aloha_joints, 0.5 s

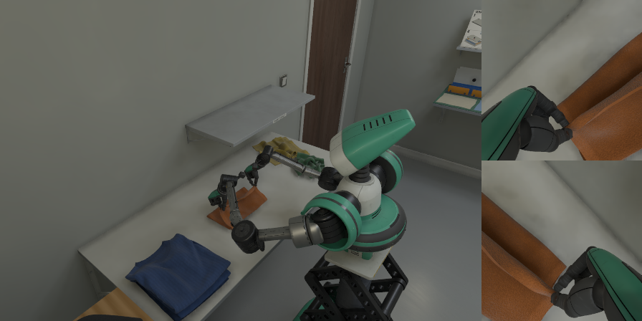R joints 53 12 -29 75 22 -85 16, 630 -126 90, -15 -3 -99, 98 13 -15, 0, tips 15 35 125, 17 51 125, 6 45 63, -10 43 56, -22 42 51. L joints 70 31 -63 79 48 -74 39, 621 131 94, -15 0 -99, -99 7 15, 0, tips 17 -41 125, 18 -56 126, 6 -45 62, -10 -43 56, -22 -42 51. Torso joints 261. Base. Camera -296 1048 1170, 55 -64 -53, -77 -64 -2
[1.218, 0.538, -1.104, 1.376, 0.843, -1.295, 0.673, 0.00, 0.017, -0.041, 0.125, 0.018, -0.056, 0.126, 0.006, -0.045, 0.062, -0.010, -0.043, 0.056, -0.022, -0.042, 0.051, 0.920, 0.214, -0.500, 1.306, 0.387, -1.480, 0.282, 0.00, 0.015, 0.035, 0.125, 0.017, 0.051, 0.125, 0.006, 0.045, 0.063, -0.010, 0.043, 0.056, -0.022, 0.042, 0.051, 0.261, 0.000, 0.000, 0.000]

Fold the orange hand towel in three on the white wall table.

[1.245, 0.398, -1.119, 1.071, 0.864, -1.211, 0.550, 0.00, 0.018, -0.066, 0.114, 0.020, -0.034, 0.116, 0.006, -0.045, 0.063, -0.010, -0.043, 0.056, -0.021, -0.041, 0.051, 1.051, 0.147, -0.554, 0.966, 0.427, -1.337, 0.226, 0.00, 0.018, 0.062, 0.114, 0.022, 0.029, 0.114, 0.006, 0.045, 0.063, -0.010, 0.043, 0.056, -0.022, 0.042, 0.051, 0.261, 0.000, 0.000, 0.000]
